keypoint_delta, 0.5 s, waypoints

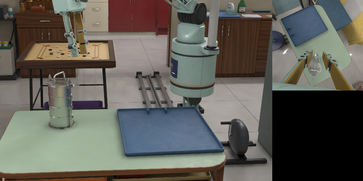R -237 409 1659, 18 98 -12, -51 -1 -86, 48. Base. Camera 785, 0 34 94, 100 -1 0

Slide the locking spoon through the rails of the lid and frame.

R501496500502499500502501500 B500500500
